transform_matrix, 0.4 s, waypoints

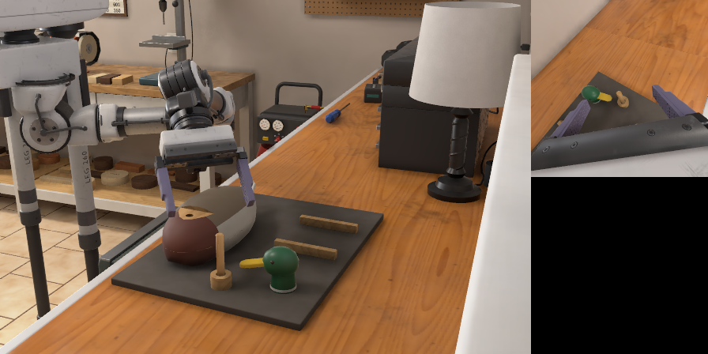R 841 -128 1158, 63 -40 -67, -54 -84 0, 110. Base. Camera 1457 -775 1508, -59 74 -33, 79 62 -1
matrix: 0.561 -0.543 0.625 0.841 -0.365 -0.840 -0.401 -0.128 0.743 -0.003 -0.669 1.158; gripper: 0.110
base: 0.000 0.000 0.000

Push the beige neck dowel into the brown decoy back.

matrix: 0.569 -0.460 0.682 0.850 -0.297 -0.888 -0.351 -0.131 0.767 -0.002 -0.642 1.163
